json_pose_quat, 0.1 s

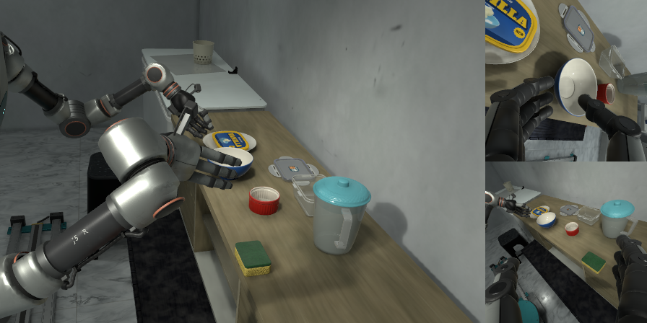R 525 -414 328, 57 70 -43, 72 -68 -15, 126, tips 0 -75 145, 23 74 147, 0 74 147, -23 74 147. L 699 207 133, 63 -40 -66, 18 -76 63, 33, tips 0 25 144, 23 -25 146, 0 -25 146, -23 -25 146. Base. Camera 340 -1205 717, 30 85 -43, 95 -30 7
{"right": {"position": [0.525, -0.414, 0.328], "rotation": [0.269, -0.792, -0.298, -0.460], "gripper": 0.126, "thumb": [0.000, -0.075, 0.145], "index": [0.023, 0.074, 0.147], "middle": [0.000, 0.074, 0.147], "ring": [-0.023, 0.074, 0.147]}, "left": {"position": [0.699, 0.207, 0.133], "rotation": [0.290, 0.891, 0.194, 0.289], "gripper": 0.033, "thumb": [0.000, 0.025, 0.144], "index": [0.023, -0.025, 0.146], "middle": [0.000, -0.025, 0.146], "ring": [-0.023, -0.025, 0.146]}, "base": [0.000, 0.000, 0.000]}

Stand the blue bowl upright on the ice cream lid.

{"right": {"position": [0.525, -0.415, 0.328]}, "left": {"position": [0.709, 0.197, 0.121], "rotation": [0.282, 0.889, 0.236, 0.271], "gripper": 0.036, "thumb": [0.000, 0.027, 0.144], "index": [0.023, -0.026, 0.147], "middle": [0.000, -0.026, 0.147], "ring": [-0.023, -0.026, 0.147]}}
